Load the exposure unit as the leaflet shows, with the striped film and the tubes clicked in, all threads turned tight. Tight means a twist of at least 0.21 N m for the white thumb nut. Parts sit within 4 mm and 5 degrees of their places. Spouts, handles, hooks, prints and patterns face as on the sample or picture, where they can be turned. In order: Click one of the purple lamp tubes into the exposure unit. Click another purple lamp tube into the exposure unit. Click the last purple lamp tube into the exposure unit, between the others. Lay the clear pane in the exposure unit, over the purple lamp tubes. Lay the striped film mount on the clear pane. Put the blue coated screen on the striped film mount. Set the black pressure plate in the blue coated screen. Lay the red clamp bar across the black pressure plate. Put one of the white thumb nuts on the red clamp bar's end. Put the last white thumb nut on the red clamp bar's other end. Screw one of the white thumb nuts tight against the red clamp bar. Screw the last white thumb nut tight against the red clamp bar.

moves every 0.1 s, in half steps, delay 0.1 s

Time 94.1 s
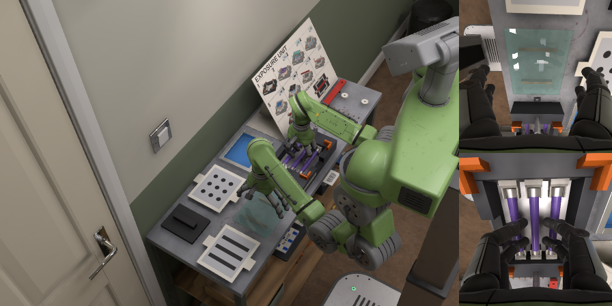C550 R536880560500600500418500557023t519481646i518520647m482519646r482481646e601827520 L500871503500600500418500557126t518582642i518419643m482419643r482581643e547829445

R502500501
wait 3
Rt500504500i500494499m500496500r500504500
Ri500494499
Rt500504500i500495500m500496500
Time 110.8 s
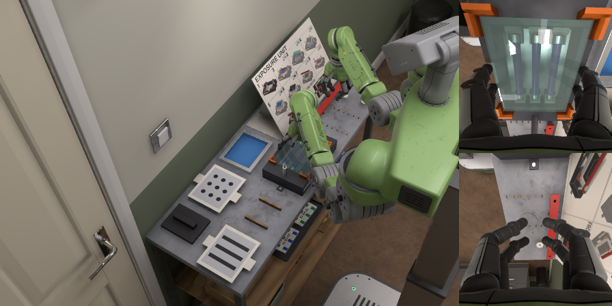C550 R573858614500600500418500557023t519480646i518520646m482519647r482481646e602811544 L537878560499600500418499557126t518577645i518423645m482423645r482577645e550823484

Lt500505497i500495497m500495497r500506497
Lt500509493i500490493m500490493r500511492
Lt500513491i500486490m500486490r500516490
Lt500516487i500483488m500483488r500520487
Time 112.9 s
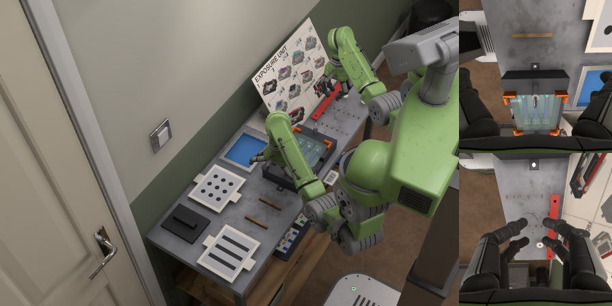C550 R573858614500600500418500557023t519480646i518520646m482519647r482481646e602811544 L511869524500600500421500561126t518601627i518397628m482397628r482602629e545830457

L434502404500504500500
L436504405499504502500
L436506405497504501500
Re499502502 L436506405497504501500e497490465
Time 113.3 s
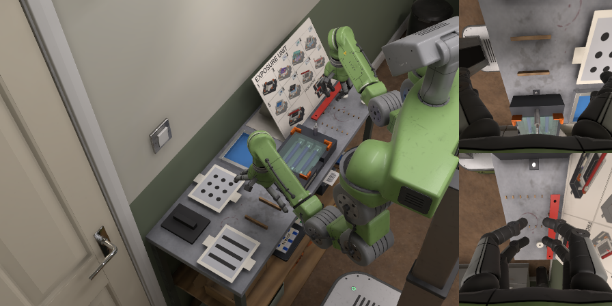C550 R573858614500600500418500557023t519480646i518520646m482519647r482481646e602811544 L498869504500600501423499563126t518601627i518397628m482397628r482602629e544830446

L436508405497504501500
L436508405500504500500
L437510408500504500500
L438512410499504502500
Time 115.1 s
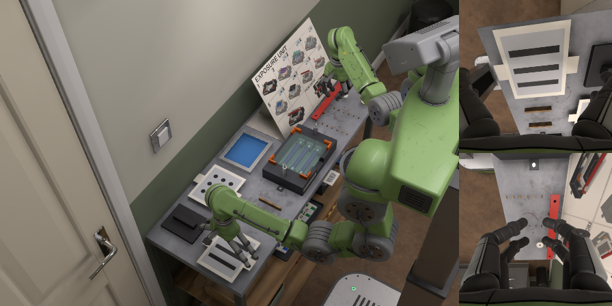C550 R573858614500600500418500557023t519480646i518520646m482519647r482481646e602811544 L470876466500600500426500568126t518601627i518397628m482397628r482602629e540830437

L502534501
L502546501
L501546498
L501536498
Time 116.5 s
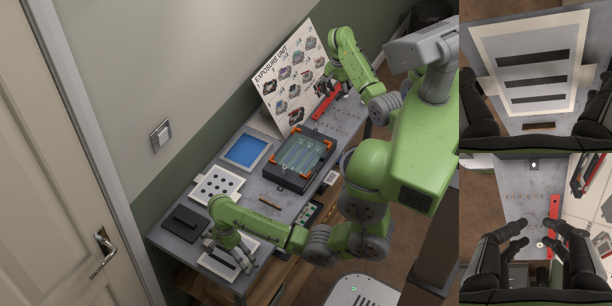C550 R573858614500600500418500557023t519480646i518520646m482519647r482481646e602811544 L470889466500600500427500568126t518601627i518405635m482397628r482595635e541834437

Li500512507r500488507
Li500513507r500487507
Li500513506r500487506
Li500513506r500487506
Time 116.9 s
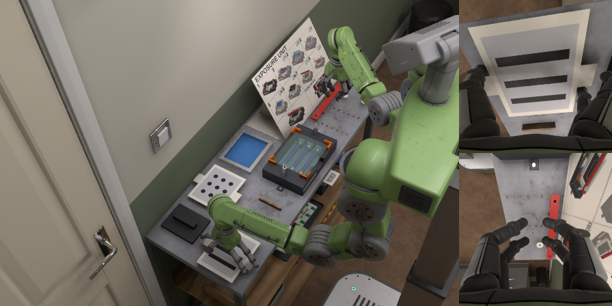C550 R573858614500600500418500557023t519480646i518520646m482519647r482481646e602811544 L470889466500600500427500568126t518601627i518417642m482397628r482582643e541834437

Li500513505r500487505
Li500513505r500487505
hold
hold
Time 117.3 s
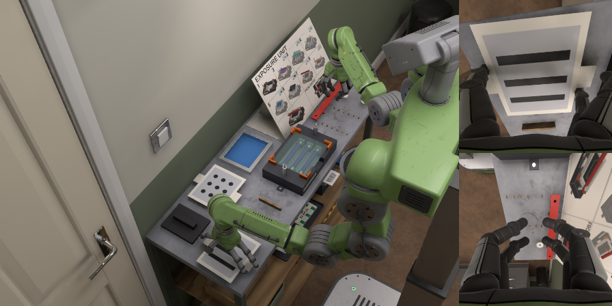C550 R573858614500600500418500557023t519480646i518520646m482519647r482481646e602811544 L470889466500600500427500568126t518601627i518420644m482397628r482579644e541834437

L503492499
L504482502
L510470512
L518458522
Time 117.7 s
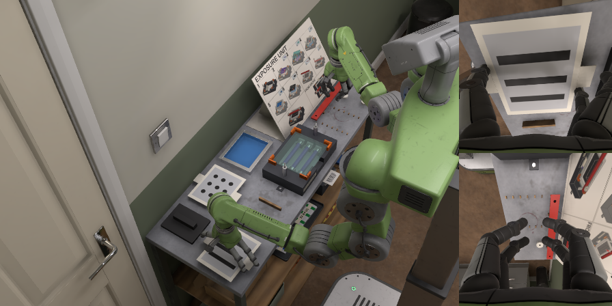C550 R573858614500600500418500557023t519480646i518520646m482519647r482481646e602811544 L471886467500600500427500568126t518601627i518421644m482397628r482579644e541834437

L531448540
L543444557
L552446571500498500500
L557450578
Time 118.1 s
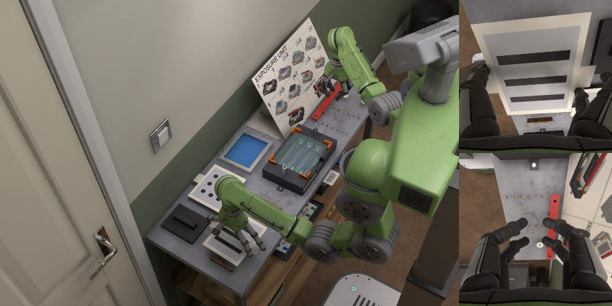C550 R573858614500600500418500557023t519480646i518520646m482519647r482481646e602811544 L479875479499600500427500568126t518601627i518421644m482397628r482579644e543831439

L559456579
L558460581
L560464582501498498500
L561466583
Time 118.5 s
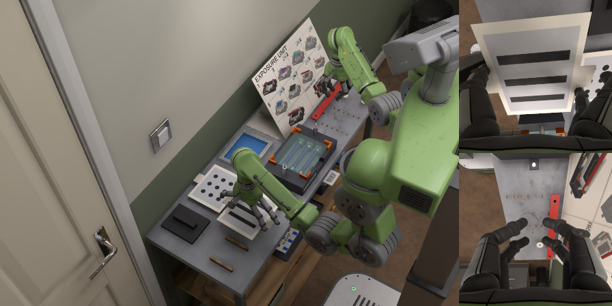C550 R573858614500600500418500557023t519480646i518520646m482519647r482481646e602811544 L491866496499600499426500567126t518601627i518421644m482397628r482579644e544827445

L561468583
L561470584
L561474584
L561476583
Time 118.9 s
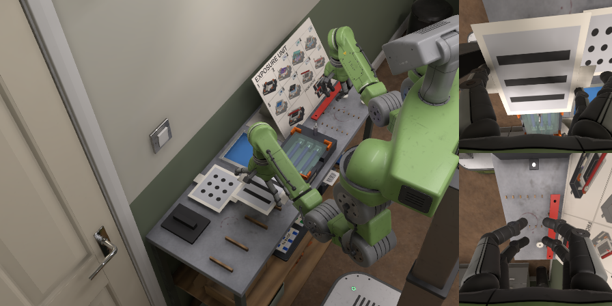C550 R573858614500600500418500557023t519480646i518520646m482519647r482481646e602811544 L504860515499600499426500567126t518601627i518421644m482397628r482579644e544823454

L563478583503498499500
L562482585
L562486585
L562488585
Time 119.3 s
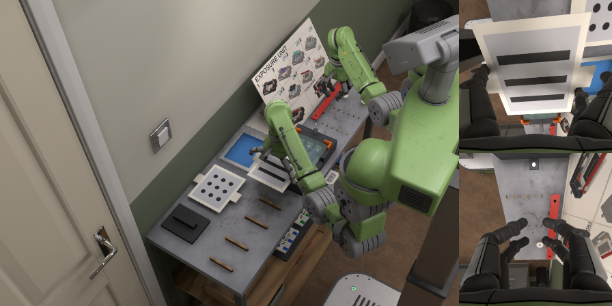C550 R573858614500600500418500557023t519480646i518520646m482519647r482481646e602811544 L517857533499600499425500566126t518601627i518421644m482397628r482579644e545820466

L562494585501498498500
L562500585
L561514583
L554528574
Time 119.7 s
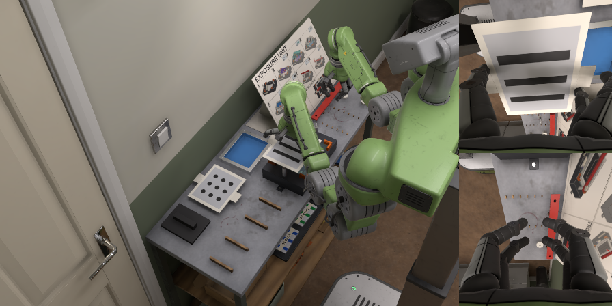C550 R573858614500600500418500557023t519480646i518520646m482519647r482481646e602811544 L531858552500600498424501565126t518601627i518421644m482397628r482579644e548818481

L538540553
L523548530
L511544510
L500534500
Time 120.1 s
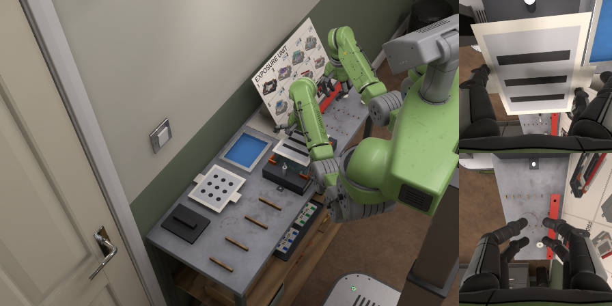C550 R573858614500600500418500557023t519480646i518520646m482519647r482481646e602811544 L537867560500600498424501566126t518601627i518421644m482397628r482579644e550819486

L497522496
L498514495
L500508496
hold
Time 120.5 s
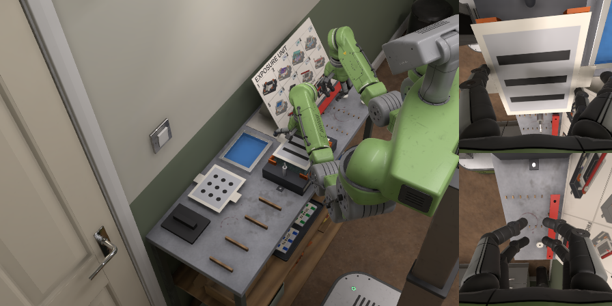C550 R573858614500600500418500557023t519480646i518520646m482519647r482481646e602811544 L537871560500600499424501565126t518601627i518421644m482397628r482579644e550821485

L499500497
hold
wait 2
L499506497502498501500
L498516499
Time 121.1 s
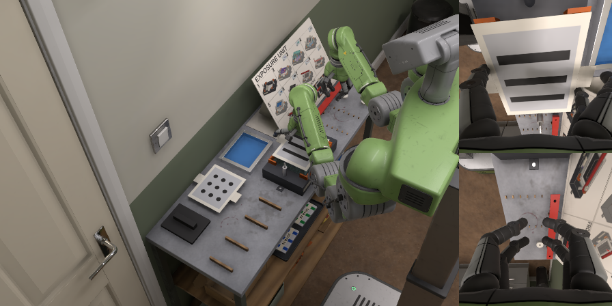C550 R573858614500600500418500557023t519480646i518520646m482519647r482481646e602811544 L537871560500600500424500565126t518601627i518421644m482397628r482579644e550821485

L499524497
L499524497
L499520497
L500514496
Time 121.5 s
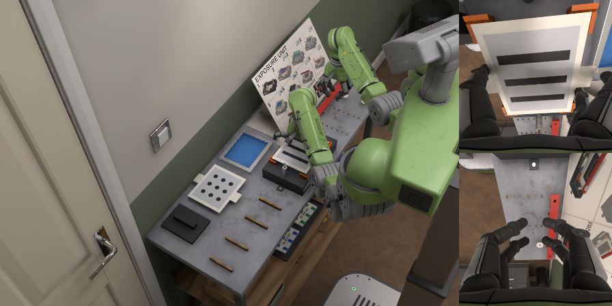C550 R573858614500600500418500557023t519480646i518520646m482519647r482481646e602811544 L536876560500600500424500565126t518601627i518421644m482397628r482579644e550822484

L502506496
hold
hold
hold
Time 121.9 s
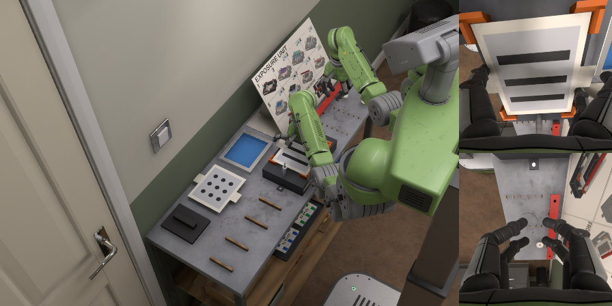C550 R573858614500600500418500557023t519480646i518520646m482519647r482481646e602811544 L536878560500600500424500565126t518601627i518421644m482397628r482579644e550822484

Li500506502r500494502
Li500500501r500500501
Li500499499r500501499
Li500499499r500501499
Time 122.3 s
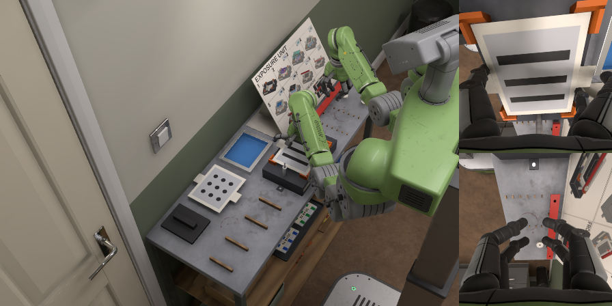C550 R573858614500600500418500557023t519480646i518520646m482519647r482481646e602811544 L536878560500600500424500565126t518601627i518419644m482397628r482580644e550822484

Li500499499r500501499
hold
Li500497498r500503498
Lt500498501i500493495m500502501r500507495
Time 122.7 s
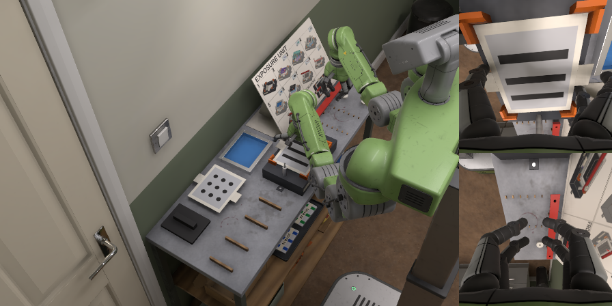C550 R573858614500600500418500557023t519480646i518520646m482519647r482481646e602811544 L536878560500600500424500565126t518601627i518418643m482397628r482581643e550822484

Lt500497502i500488491m500503502r500511491
Lt500496503i500487491m500505503r500513491
Rt500497500i500503500m500504500r500497500 Lt500496503r500510493
Rt500491500i500509500m500509500r500491500 L497490492m500503502
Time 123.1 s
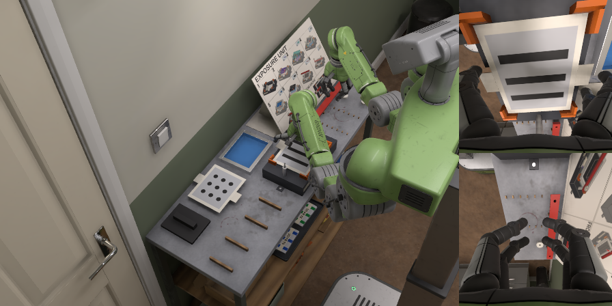C550 R573858614500600500418500557023t519480646i518520646m482519647r482481646e602811544 L536878560500600500424500565126t518598629i518408635m482401631r482591636e550822484

R500498496t500486500i500514500m500514500r500486500 L492480485500496500500
R495496488500498500500t500483500i500517500m500517500r500482500 L480472468500486500500
R485494477500494500500t500483500i500518500m500519500r500481500 L466470447500476500500
R469492460500488500500t500483500i500519500m500519500r500481500 L452474426500468500500
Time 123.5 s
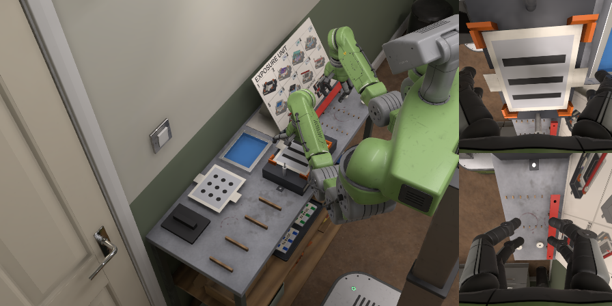C550 R573858613500600500417500556055t519464647i518535647m482534647r482465646e602811543 L533874556500600500420500560126t518596631i518404632m482403632r482596632e549825479

R455490443500482500500t500483500i500519500m500519500r500481500 L438478415500462500500
R440486432500478500500t499482500i500519500m500519500r500481500 L431484411500460500500
R430484422500474500500t499482500i500519500m500519500r500482500 L427488414498458499500
R423484421500470500500t500484500i500519499m500519499r500482499 L424492419498458499500
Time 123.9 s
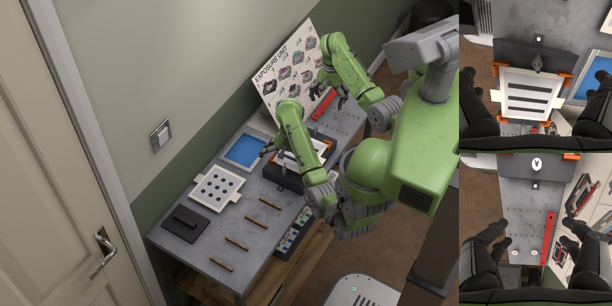C550 R562855601500600500410500544100t518442647i518558647m482558647r482442647e600811536 L520870539500600501407499536126t518596631i518403632m482403632r482596632e545829467

R420484424500468500500t500486499i500518497m500518497r500482497 L421496422498456499500
R418484427499468502500t500484494i500517493m500517493r500482493 L417498425498456499500
R415484428499466502500t500481490i500517490m500517490r500482490e473486486 L413498429500456500500
R413484432499462502500t500480486i500519488m500519488r500481488e466482492 L411498433499456502500
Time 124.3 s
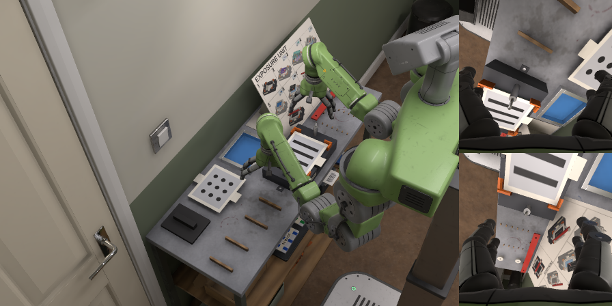C550 R545852586500600500402500522126t518421644i518580643m482580643r482420643e595809531 L503869523501600501400501505126t518596631i518403632m482403632r482596632e540831459

R412482435500458500500e457482496 L408500438497456501500
R406484442500454500500e448478501 L404502442497456501500
R403484449499452502500 L401502448500456500500
R399484460499446502500m500501499 L401502452500456500500
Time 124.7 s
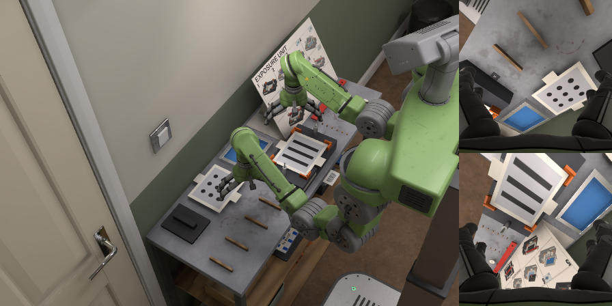C550 R525849573501600501400501490126t518404631i518595633m482596633r482404633e585805530 L483869511500600501404501473126t518596631i518403632m482403632r482596632e532831457

R395486472499438502500 L399502456499456502500
R394494489499430502500 L398504462499456502500
R396506506499428502500 L398506467499458502500
R407526525499428502500 L397506473499458502500
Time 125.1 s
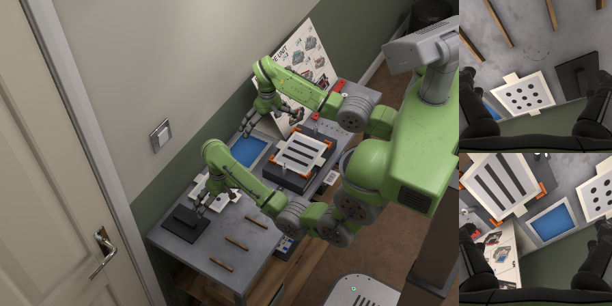C550 R503848568501600500416501446126t518404631i518596633m482596633r482404633e568798534 L461870502501600501418501443126t518596631i518403632m482403632r482596632e519827458

R422548535500434504500 L398508476499460502500
R449576530500454504500 L411508482501466503500
R474592520501476503500 L429506489501472503500
R495590511503490504500 L452504494501480503500
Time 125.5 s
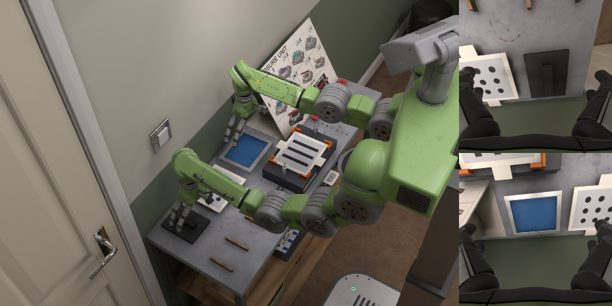C550 R488858573501600499442500419126t518404631i518596633m482596633r482404633e557796539 L442872498501600500434501425126t518596631i518403632m482403632r482596632e509820459

R504576504 L469502495501488503500
R508556502 L484502496501494503500
R505536503 L492502498501496503500
R504522502 L496502500
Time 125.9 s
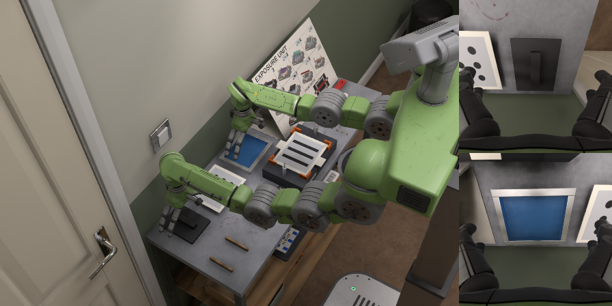C550 R487875574500600500446501416126t518404631i518596633m482596633r482404633e556803540 L434874496500600501443501418126t518596631i518403632m482403632r482596632e502815460

R504516502 L500502500500498500500
R502508501
R503504499 L503498499
L503498499
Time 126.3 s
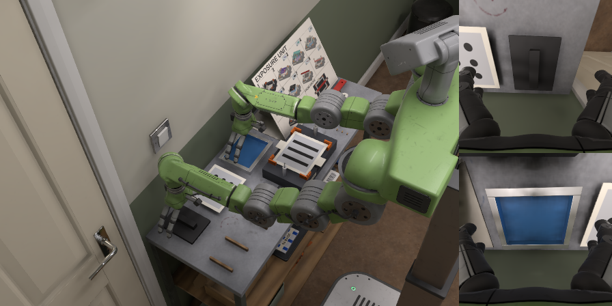C550 R487878575500600500446500416126t518404631i518596633m482596633r482404633e556804540 L433874497500600501444501417126t518596631i518403632m482403632r482596632e502814460

R505500498
hold
hold
hold
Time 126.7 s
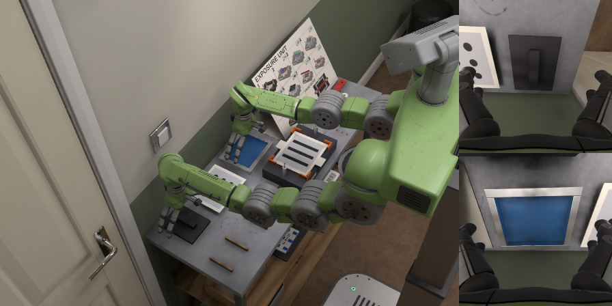C550 R487878575500600501446500416126t518404631i518596633m482596633r482404633e556804540 L433875497500600501444501417126t518596631i518403632m482403632r482596632e502814460

hold
R504498500 L504496500
R506496501
hold
R504498500
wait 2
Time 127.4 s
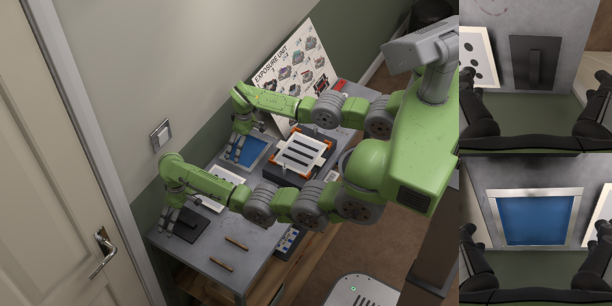C550 R487878575500600501446500416126t518404631i518596633m482596633r482404633e556804540 L433874497500600501444501417126t518596631i518403632m482403632r482596632e502814460

R502506501
R504518502498500499500e489490508
R504534502e488492510
R504544502e487500509 Le496496503
R504544500e487502507
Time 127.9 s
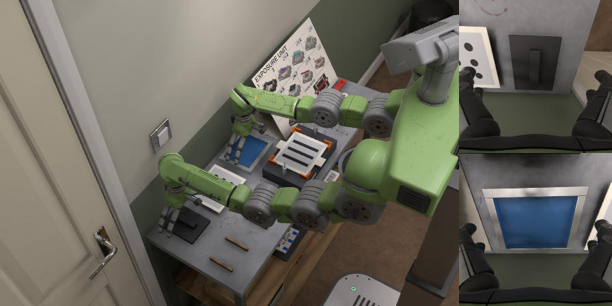C550 R487884575501600500446500416126t518404631i518596633m482596633r482404633e554804541 L433874497500600501444501417126t518596631i518403632m482403632r482596632e502815460

R503534499
R504526497
R504516497
R505508498
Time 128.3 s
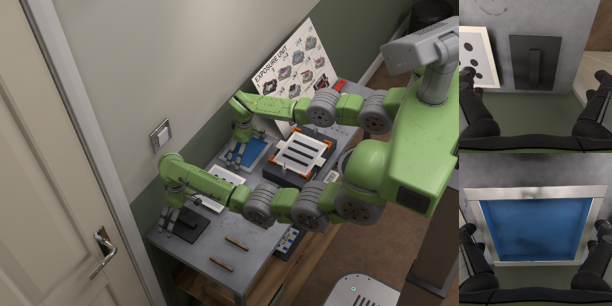C550 R487891575501600500446500416126t518404631i518596633m482596633r482404633e553804542 L433874497500600501444501417126t518596631i518403632m482403632r482596632e502815460

hold
R504498500
L504498500
hold
Rt500502502m500497502r500503502 Lt500499502i500503501m500502501r500497502
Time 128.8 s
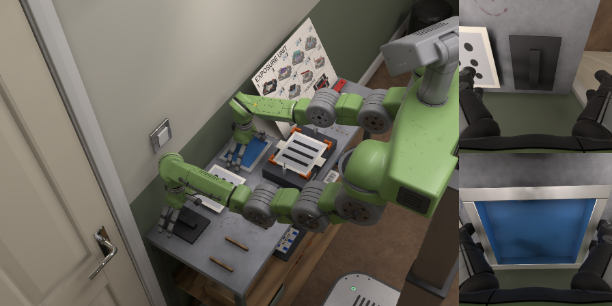C550 R487892576500600500446500416126t518404631i518596632m482597632r482404632e553804542 L433874497500600501444501417126t518596631i518403632m482403632r482596632e502815460

Rt500505504m500494503r500501500 Lt500493506i500509505m500508505r500491506
Rt500505504 Lt500489509i500512508m500512508r500488508
Rt501500500m500499500r500501500 Lt500488509i500512508m500511507r500489507
Rt500506504i500489507m500490506r500511507 Lt500489508i500511508m500510507r500489507
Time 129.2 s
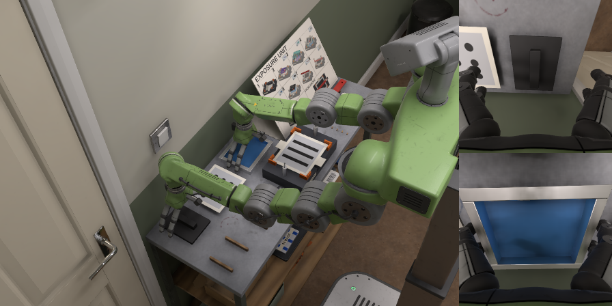C550 R487892576500600500446500416126t518407634i518596632m482594633r482405633e553804542 L433874497500600501444501417126t518588638i518412638m482412638r482588638e502815460

Rt500515507i500476512m500478511r500524512 Lt500489507i500511507m500512507r500488507
Rt500521510i500467515m500467514r500534515 Lt500490505i500511505m500512506r500489506
Lt500491503i500513503m500513504r500489504
Rm500468514 Lt500493501i500511502m500511502r500489502
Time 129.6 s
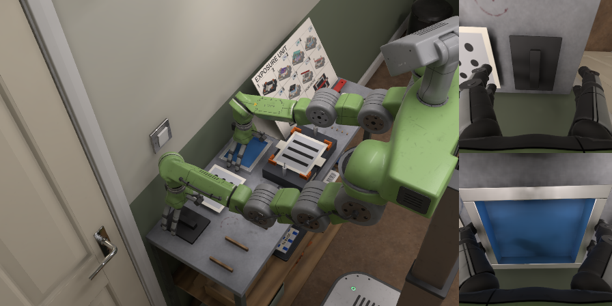C550 R487892576500600500446500416126t519409635i518593634m482593634r482407634e553804542 L433874497500600501444501417126t518576646i518424645m482423645r482576645e502815460

R505494498i500470513 Lt500495500i500511500m500511500r500488500
R505488498 Lt500496500i500512500m500512500r500489500
R503478499 Lt500495500i500511500m500511500r500490500
R504470497 Lt500491500i500512500m500512500r500489500
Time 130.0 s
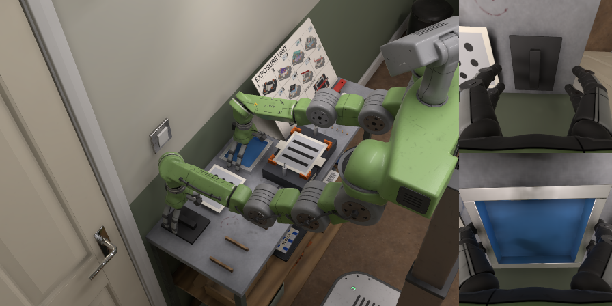C550 R487891576501600500446500416126t519409635i518593635m482592635r482407635e553804542 L433874497500600501444501417110t518567647i518441647m482440647r482560647e502815460

R504472497 Lt500490500i500512500m500512500r500489500
R505476498 Lt500491500i500512500m500512500r500489500
Lt500491500i500512500m500512500r500489500
Lt500491500i500512500m500512500r500489500
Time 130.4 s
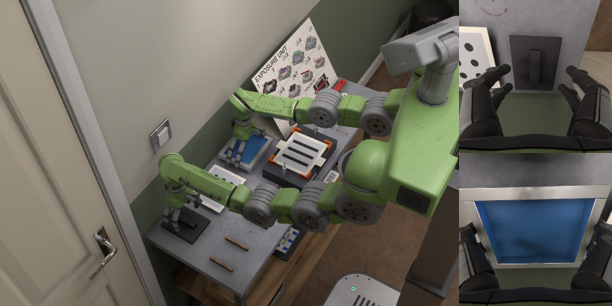C550 R487886576500600500446500416126t519409635i518593635m482592635r482407635e554804541 L433874497500600501444501417088t518557647i518453647m482452647r482549647e502815460

Lt500491500i500512500m500512500r500489500
R503496499 Lt500491500i500512500m500512500r500488500
Lt500490500i500512500m500512500r500488500
Lt500491500i500506500m500511500r500488500
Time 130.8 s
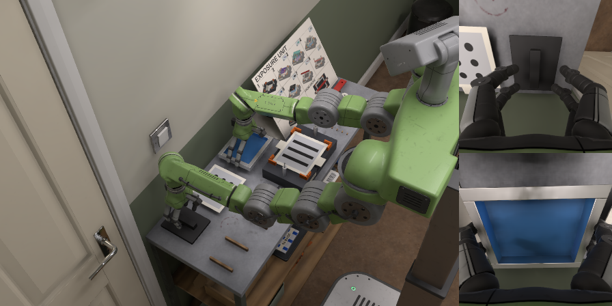C550 R487886576500600500446500416126t519409635i518593635m482592635r482407635e554804541 L433874497500600501444501417063t518546647i518467647m482466647r482536647e502815460

Lt500489500i500505500m500505500r500494500
Lt500488500i500504500m500504500r500494500
Lt500487500
Lt500497499i500506499m500506499r500493499
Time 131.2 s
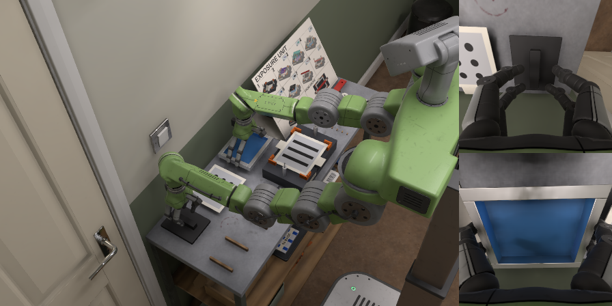C550 R487886576500600500446500416126t519409635i518593635m482592635r482407635e554804542 L433874497500600501444501417039t518530647i518476647m482476647r482525647e502815460

Lt500490497i500516495m500516495r500483495
R504492497 Lt500496499i500504499m500503499r500496499
R505484498 Lt500497501i500496501m500495501r500505501
R509472496
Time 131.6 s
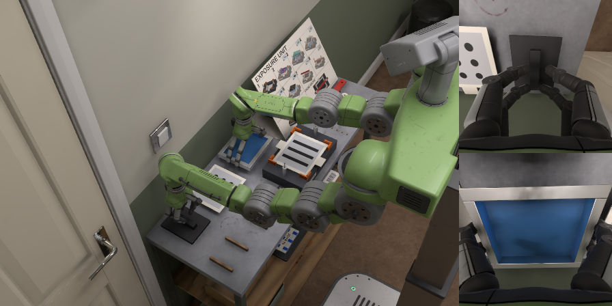C550 R487885575500600500446500416126t519409635i518593635m482592635r482407635e554804541 L433874497500600501444501417021t518521645i518485644m482485644r482515645e502815460

R513458493 Lr500506501
R522444484
R538430474
R556428465
